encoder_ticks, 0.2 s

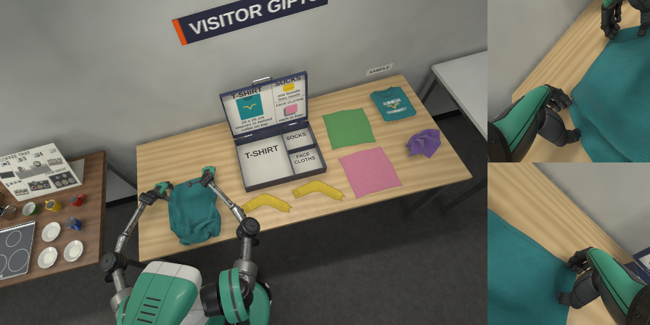R joints 80 20 -56 61 41 -67 29, 738 -130 816, 0 1 -100, 100 7 0, 52, tips 15 13 124, 21 80 125, 4 80 125, -12 81 122, -28 83 109. L joints 89 30 -76 69 64 -55 20, 713 119 816, 1 -1 -100, -94 35 -1, 52, tips 15 -13 124, 21 -80 125, 4 -80 125, -12 -81 122, -28 -83 109. Torso joints 159. Base. Camera -22 -414 2270, 48 4 -87, -21 -97 -16
2961,2281,1413,2743,2515,1290,2381,52,15,13,124,21,80,125,4,80,125,-12,81,122,-28,83,109,3064,2393,1184,2829,2778,1417,2276,52,15,-13,124,21,-80,125,4,-80,125,-12,-81,122,-28,-83,109,159,0,0,2048

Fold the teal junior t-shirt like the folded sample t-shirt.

2960,2279,1412,2737,2516,1292,2379,52,15,13,125,21,81,125,4,81,125,-12,81,122,-28,82,109,3062,2391,1184,2826,2778,1419,2274,52,15,-13,124,21,-80,125,4,-80,125,-12,-81,122,-28,-83,109,159,0,0,2048
